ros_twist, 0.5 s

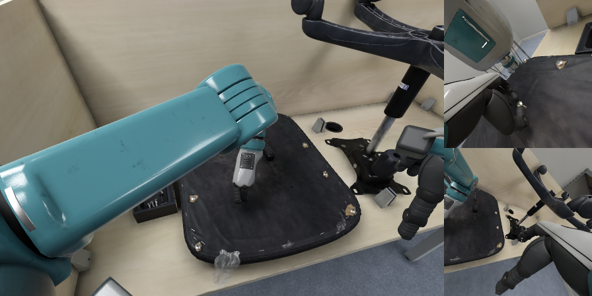R 427 -85 345, 0 0 -100, 100 0 0, 96, tips 15 -12 123, 21 106 124, 4 106 125. L 476 180 84, -4 -2 -100, 94 35 -5, 8, tips 18 -31 106, 18 -64 108, 7 -43 73. Camera 148 43 595, 62 37 -69, 51 -86 0

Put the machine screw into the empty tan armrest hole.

right_twist: {linear: {x: 0.000, y: 0.000, z: 0.000}, angular: {x: 0.00, y: 0.00, z: 0.00}}
right_gripper: {position: 0.096}
right_thumb: {thumb_x: 0.000, thumb_y: 0.000, thumb_z: 0.000}
right_index: {index_x: 0.000, index_y: 0.000, index_z: 0.000}
right_middle: {middle_x: 0.000, middle_y: 0.000, middle_z: 0.000}
left_twist: {linear: {x: 0.001, y: 0.000, z: 0.001}, angular: {x: 0.01, y: 0.01, z: -0.25}}
left_gripper: {position: 0.001}
left_thumb: {thumb_x: 0.000, thumb_y: -0.010, thumb_z: 0.000}
left_index: {index_x: 0.003, index_y: 0.014, index_z: 0.000}
left_middle: {middle_x: 0.000, middle_y: 0.000, middle_z: 0.000}
